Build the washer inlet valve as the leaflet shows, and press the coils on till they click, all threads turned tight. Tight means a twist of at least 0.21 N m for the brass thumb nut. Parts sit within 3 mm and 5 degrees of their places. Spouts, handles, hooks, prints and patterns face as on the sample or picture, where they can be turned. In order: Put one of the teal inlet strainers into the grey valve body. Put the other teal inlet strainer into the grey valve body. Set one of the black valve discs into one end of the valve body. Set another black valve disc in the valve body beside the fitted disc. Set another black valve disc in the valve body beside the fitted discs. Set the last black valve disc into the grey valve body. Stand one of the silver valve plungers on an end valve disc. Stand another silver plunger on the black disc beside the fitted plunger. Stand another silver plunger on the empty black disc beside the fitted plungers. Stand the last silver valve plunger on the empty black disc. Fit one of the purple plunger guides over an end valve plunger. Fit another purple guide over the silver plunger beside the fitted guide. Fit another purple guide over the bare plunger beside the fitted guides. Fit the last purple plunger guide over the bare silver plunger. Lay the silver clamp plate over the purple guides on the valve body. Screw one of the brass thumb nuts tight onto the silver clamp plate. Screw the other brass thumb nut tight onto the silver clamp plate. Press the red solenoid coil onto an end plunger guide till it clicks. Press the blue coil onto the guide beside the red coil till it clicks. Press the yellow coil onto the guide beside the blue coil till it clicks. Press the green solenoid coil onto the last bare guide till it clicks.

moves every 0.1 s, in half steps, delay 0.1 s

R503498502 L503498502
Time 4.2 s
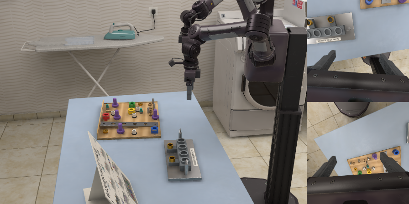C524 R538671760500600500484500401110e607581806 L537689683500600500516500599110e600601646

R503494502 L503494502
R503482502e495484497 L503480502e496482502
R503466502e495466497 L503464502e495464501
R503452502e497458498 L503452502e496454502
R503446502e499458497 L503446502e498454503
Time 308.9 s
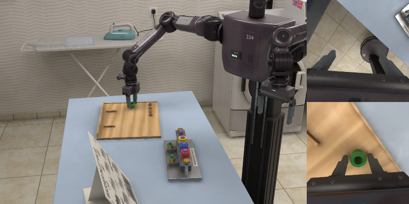C524 R462747775501600500554500584050e517630794 L605669580500600500433500574110e674580606

hold
R502498500500500502477
hold
hold
hold
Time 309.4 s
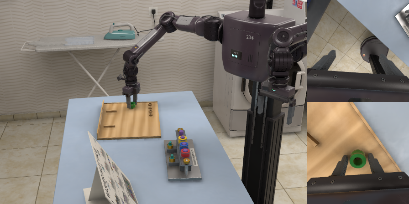C524 R462747775500600500554500584048e517630794 L605669580500600500433500574110e674580606

hold
hold
hold
hold
R504488498
R504474498
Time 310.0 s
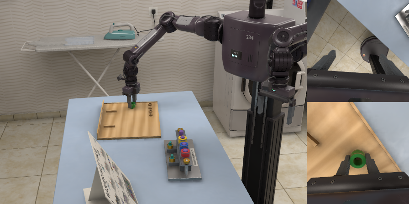C524 R462746775500600500554500584037e517630795 L605669580500600500433500574110e674580606

R511464485
R524458461
R538458438
R545462423
R549468415
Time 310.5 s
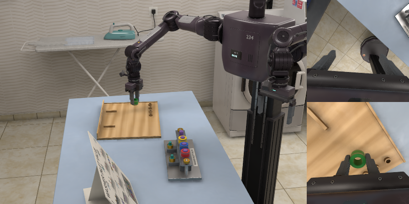C524 R469736763499600500554500584037e522629799 L605669581500600500433500574110e674580606

R549470415
R549472413
R551474413
R551476413
R551478413
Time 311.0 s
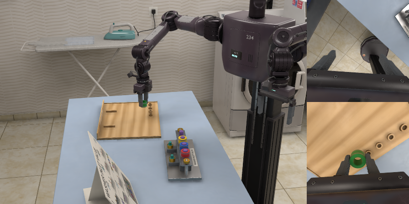C524 R482729738499600500554500584037e518628795 L605669580500600500433500574110e674580606

R551478413
R549478413
R549480413
R551482413e450492431
R551482413
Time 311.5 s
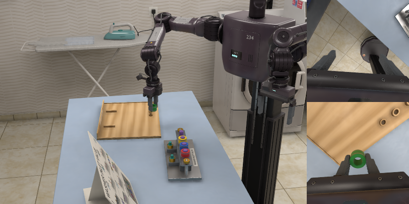C524 R495724714500600500554500584037e507627781 L605669580500600500433500574110e674580606

R551482413
R551484413
R551484413
R551486413
R551486413e478490397 Le494500498
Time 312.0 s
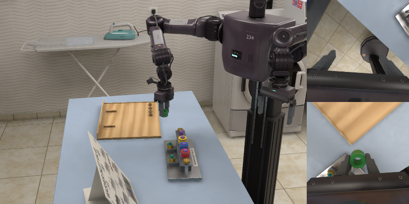C524 R509720689500600500554500584037e497627757 L605669580500600500433500574110e674580606

R549488413e487474389
R549490413e494480391
R549494415e504494394
R547498421e510488402
R538504436e515486417
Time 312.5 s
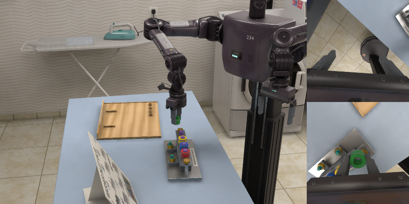C524 R523718665500600500554500584037e496622728 L605669580500600500433500574110e674580606

R524512461e513498445
R513512483e508504470
R502504496e503506490
Re500504498
hold
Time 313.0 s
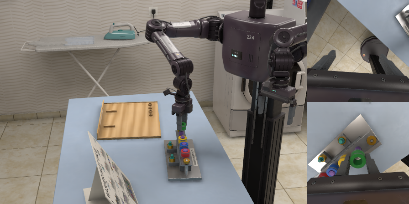C524 R526721659500600500554500584037e498622721 L605670580500600500433500574110e674580606

hold
hold
hold
R500498506
hold
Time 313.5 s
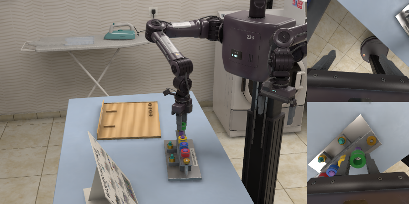C524 R526720659500600500554500584037e498622721 L605670580500600500433500574110e674580606

hold
hold
hold
R500506502
R500514502
R500518502
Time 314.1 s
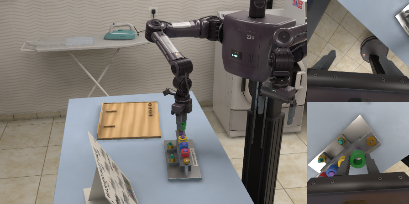C524 R526721659500600500554500584037e498623721 L605670580500600500433500574110e674580606

R500522502
R500524504
R500524504
R500524502
R500524502
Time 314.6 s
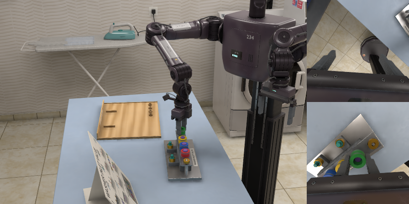C524 R525728659500600500554500584037e498627720 L605670580500600500433500574110e674580606

R500522502
R498520502
R496528502
R494534500
R494534500
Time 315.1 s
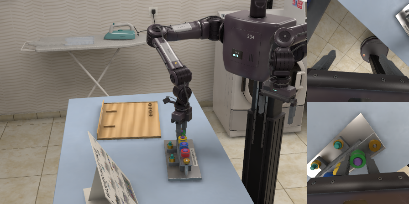C524 R526731659500600500554500584037e498629719 L606669581500600500433500574110e674580606

hold
hold
hold
R496518502
R496510502
